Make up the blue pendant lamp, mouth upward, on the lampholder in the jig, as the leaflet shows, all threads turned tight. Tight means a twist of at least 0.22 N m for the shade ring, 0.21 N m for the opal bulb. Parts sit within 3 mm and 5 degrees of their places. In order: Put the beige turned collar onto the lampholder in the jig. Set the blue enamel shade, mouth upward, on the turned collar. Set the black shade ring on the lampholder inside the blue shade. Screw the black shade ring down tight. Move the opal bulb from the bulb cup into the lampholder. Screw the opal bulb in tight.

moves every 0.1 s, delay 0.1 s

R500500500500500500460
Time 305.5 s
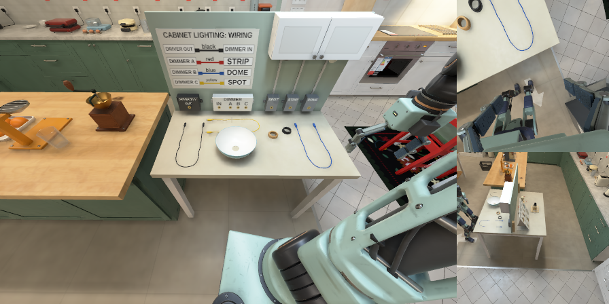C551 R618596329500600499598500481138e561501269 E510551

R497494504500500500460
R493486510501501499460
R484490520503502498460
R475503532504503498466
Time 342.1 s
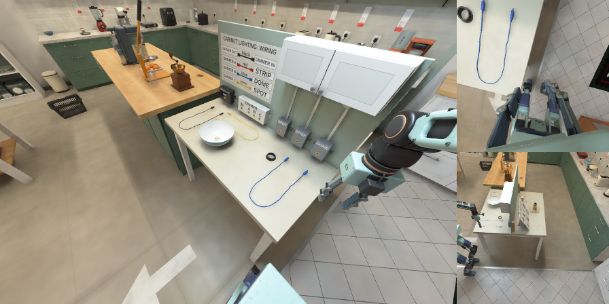C547 R585612306500600500594500466060e556499235 E548547

B491510501
hold
hold
R500499501 B500500500
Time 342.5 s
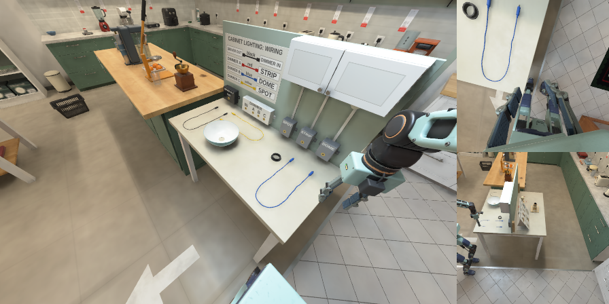C547 R585612306500600500594500466060e554499235 E548547

R495489505500501500500
R487481513501503500500
R477485525502506501500
R468494535502508501500
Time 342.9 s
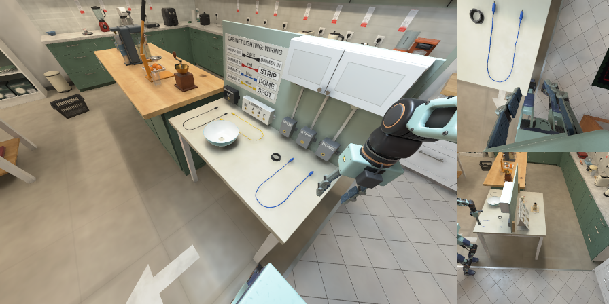C547 R581607310500600501593500463060e552499235 E548547

R463501540502510501500
R462504540503511501500
R462506539504512502500
R463507539504513502500
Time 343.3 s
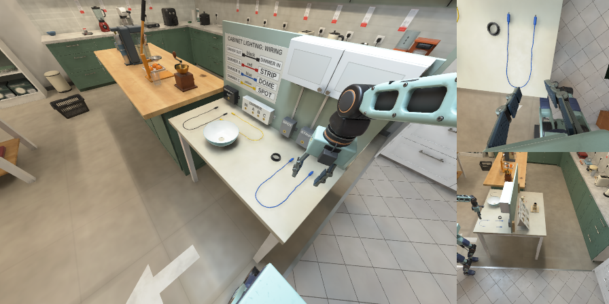C547 R565607327500600505586502449060e560501242 E548547

R463508540504513502500
R463509540504513503500e509512532
R463510539505514503500e505513532
R464510539505514503500
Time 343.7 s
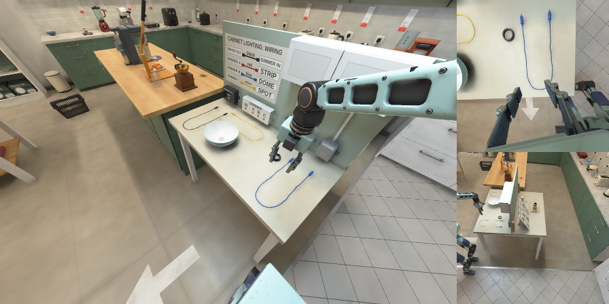C547 R549611345498599510574508433060e565507256 E548547

R464510539504514503500
R463510539504515503500
R464510539505515503500
R464510539505514503500
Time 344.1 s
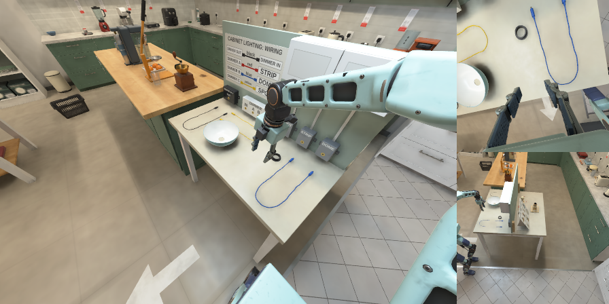C547 R533615362498599516557515419060e562513272 E548547

R465511539505513504500e485521531
R466512539504513504500e484522530
R466512539504513504500e479524530
R465513540504512504500
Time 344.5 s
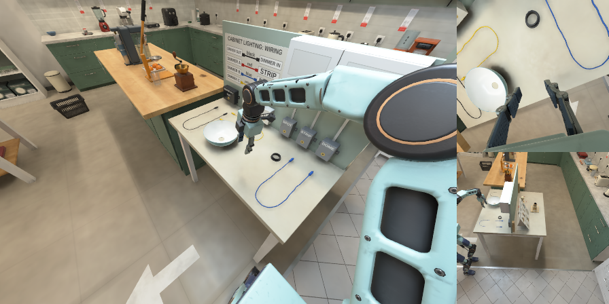C547 R517620379496597522538522410060e554523287 E548547

R466515540504511503500
R468515539504510503500
R470517537504509503500
R474519533504508503500
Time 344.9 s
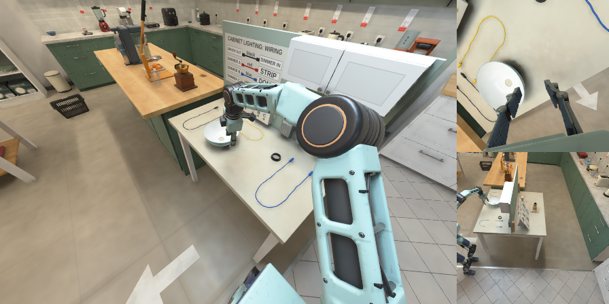C547 R502627397496596527522527406060e542536300 E548547

R483519525503506502500
R492517516502503502500
R498509508
hold
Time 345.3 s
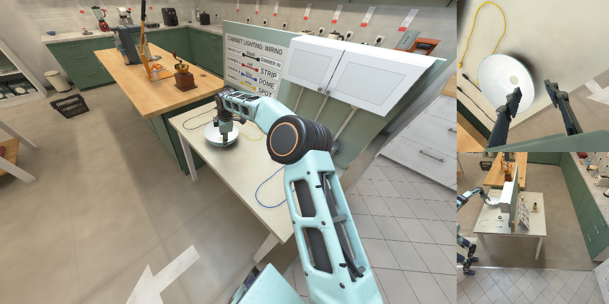C547 R495635406495595530514530406060e534549307 E548547

hold
R501500500
hold
hold
R500510502500501500480
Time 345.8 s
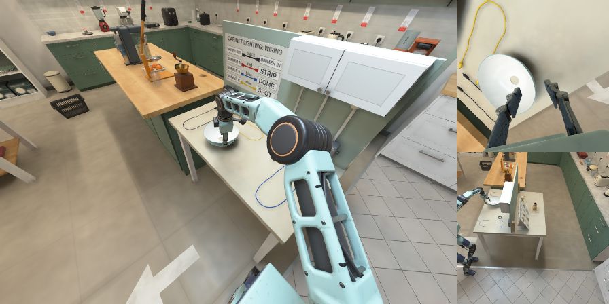C547 R495635406495595530515531406060e534550307 E548547

R500520504
R500524506
R500523506
R499521506
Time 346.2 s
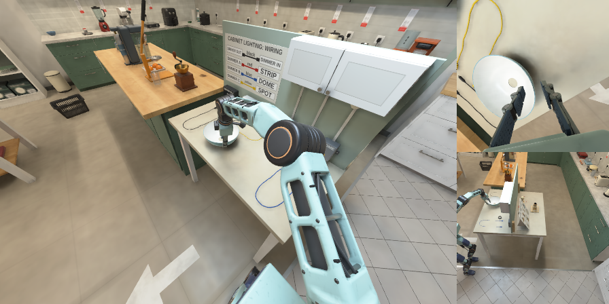C547 R495641408495595530514531406040e533554309 E548547

R498519505
R499510503501500499500
R501503501
R501499500500500500500
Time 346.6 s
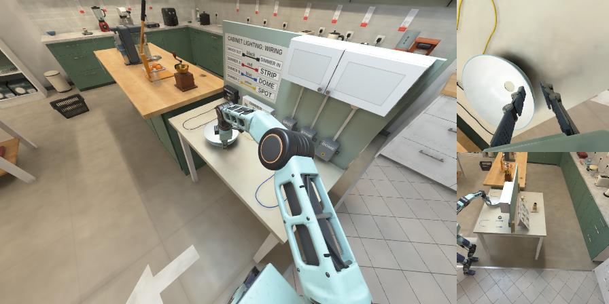C547 R494649410496595531514531406040e531560311 E548547

R500500500
hold
R500500500500500500460
R500500500
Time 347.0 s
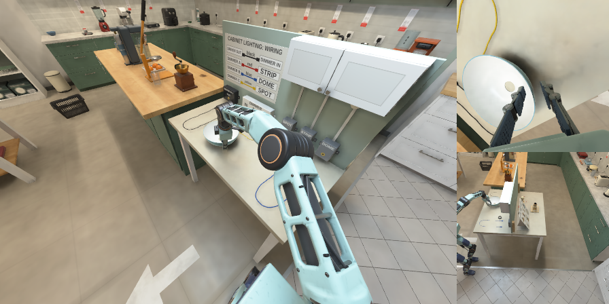C547 R495649410496595530514531406040e531560311 E548547

hold
hold
hold
hold
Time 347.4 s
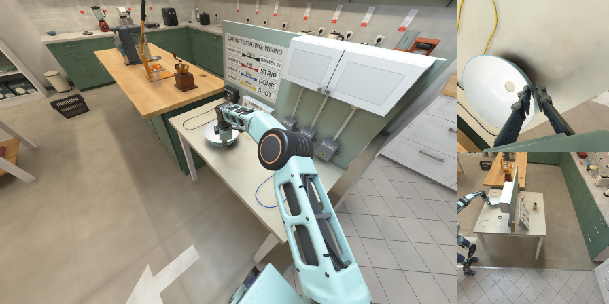C547 R495649410496595531514531406007e531560311 E548547

hold
hold
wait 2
R504488494500501500500e509486496
R510476486500502500500
